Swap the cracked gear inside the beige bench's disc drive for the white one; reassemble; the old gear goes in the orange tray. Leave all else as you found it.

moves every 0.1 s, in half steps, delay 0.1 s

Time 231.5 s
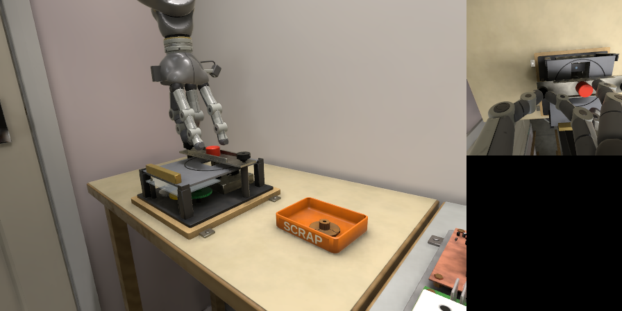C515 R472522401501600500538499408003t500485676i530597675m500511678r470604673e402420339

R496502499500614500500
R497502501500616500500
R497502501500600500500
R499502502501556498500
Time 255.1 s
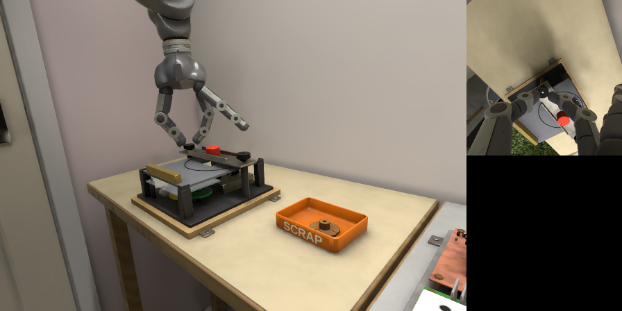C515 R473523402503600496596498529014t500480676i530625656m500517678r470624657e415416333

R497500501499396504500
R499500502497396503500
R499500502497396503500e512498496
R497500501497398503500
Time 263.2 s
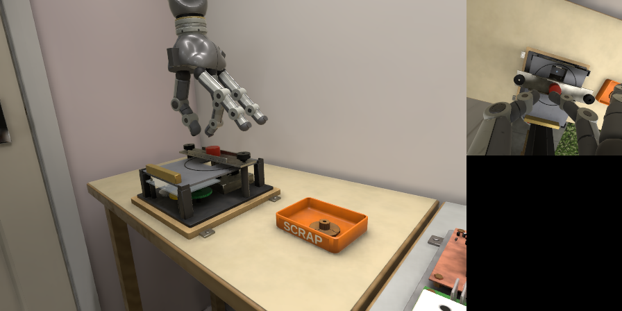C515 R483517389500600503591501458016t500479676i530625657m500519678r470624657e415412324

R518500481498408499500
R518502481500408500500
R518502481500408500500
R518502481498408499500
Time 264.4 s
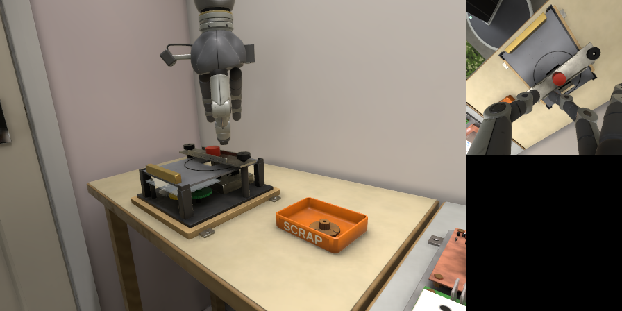C515 R495518376499600500481500598016t500479676i530625657m500519678r470624657e426411317

R518502481501408498500
R518500481501408498500
R518502481501408498500
R517502483500408500500
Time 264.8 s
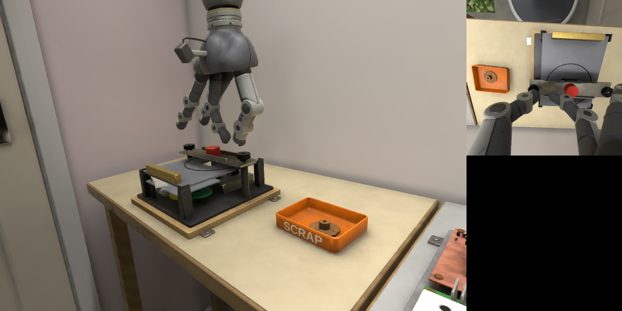C515 R499518372500600500421500562016t500479676i530625657m500519678r470624657e429410314

R514502486500424500500
R510502489500444500500
R505500493500468500500
R503500497500488500500
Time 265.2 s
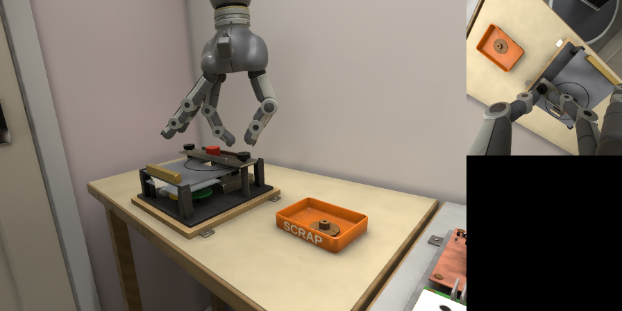C515 R501518369500600500401500514016t500479676i530625657m500519678r470624657e431410312

hold
R500500500
hold
R498504499
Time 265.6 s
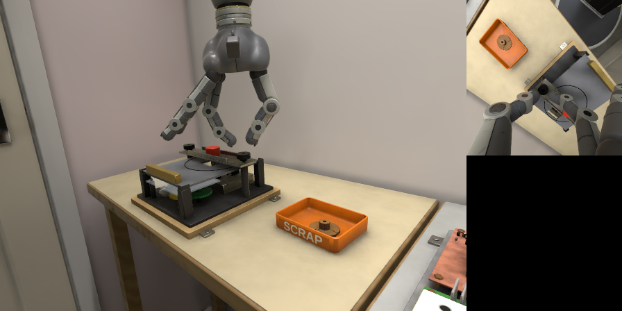C515 R501518369500600500401500511016t500479676i530625657m500519678r470624657e431410312

R500510500
R500512500
R500514500
R500512500
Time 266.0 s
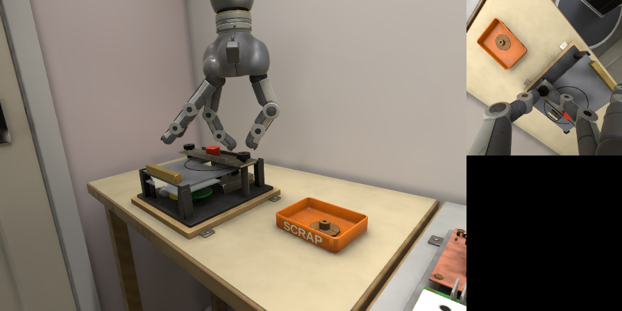C515 R501521369500600500401500511016t500479676i530625657m500519678r470624657e431410313

R500510500
hold
hold
R500500500500502500500t500501500m500498500
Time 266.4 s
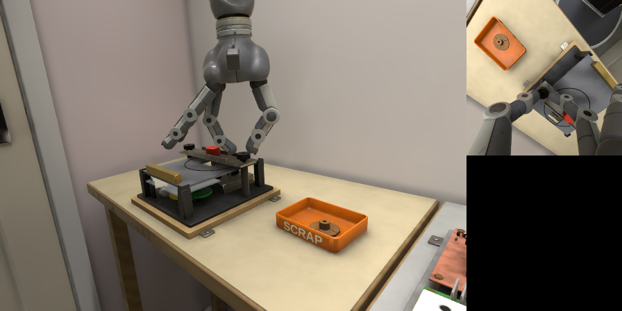C515 R501522369500600500401500511016t500479676i530625657m500519678r470624657e432411313

R500500500500504500500t500505500m500495500
R499500502500506500500
R499500502500512500500t500505500m500495500
R500500500500524500500t500505500m500495500
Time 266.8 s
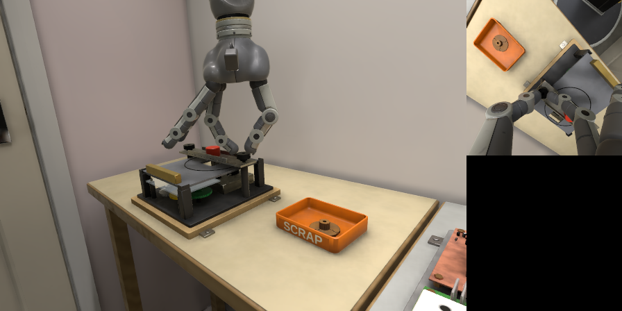C515 R501522369500600500401500517008t500483676i530625657m500514678r470624657e432411313

R500500500500542500500t500505500m500495500
R500500500500568500500t500505500m500495500
R501502503500590500500t500505500m500499500e490502515
R503502503500598500500t500502499i500499500m500496498r500500501
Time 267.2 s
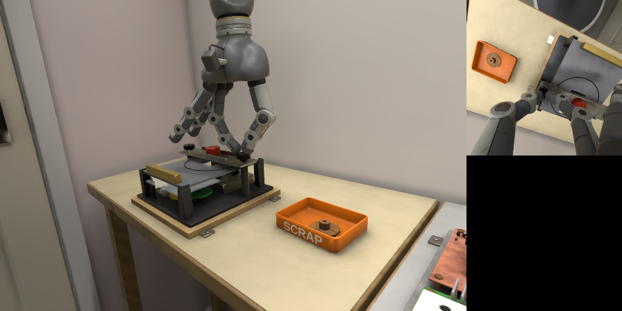C515 R501522369500600500422500562002t500487676i530625657m500512679r470624657e430411315

R503502503500600500500t500505498i500496503m500491496r500497503
R502502501500600500500t500505497i500492506m500490496r500493506
R502502501500600500500i500492506r500491507
R503502499500600500500i500492506r500492507
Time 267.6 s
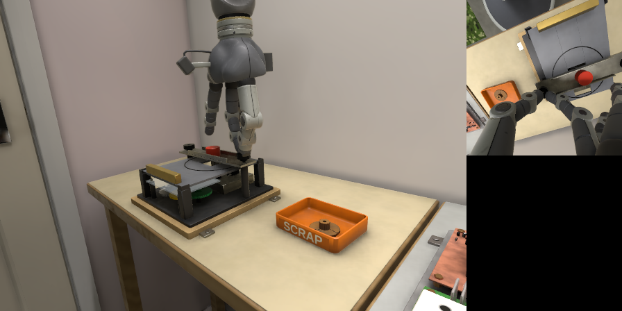C515 R502522370500600500487500599002t500486676i530618662m500512679r470615665e429411318

R503502499500602500500i500492506r500496503
R503502497500604500500i500492505r500498501e488506521
R503502497499606502500i500492505r500498501
R503502497500606500500i500492505r500496502
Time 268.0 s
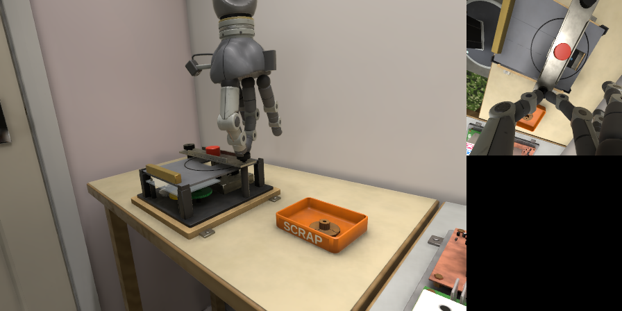C515 R503522369499600500563500578002t500486676i530609668m500512679r470610669e426412322

R501502496500604500500i500493504r500495503
R501502496500604500500i500493504r500494504
R501502496499604502500i500493504r500494503
R500502496499604502500e481510529
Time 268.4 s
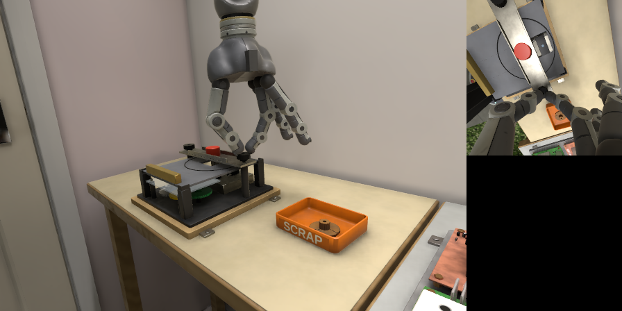C515 R503522369499600501600500508002t500486676i530601673m500511679r470604672e424413325

R500502496497606501500
R497502497497608501500r500496502
R497502497499610502500
R497502497499612502500
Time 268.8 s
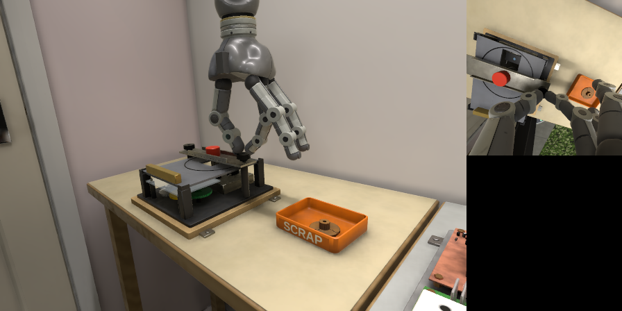C515 R503522368499600501573501432002t500486676i530598675m500511679r470599674e419416332

R496502499497614501500
R496502499497616501500e465532553
R496502499500616500500
R496502500499614502500
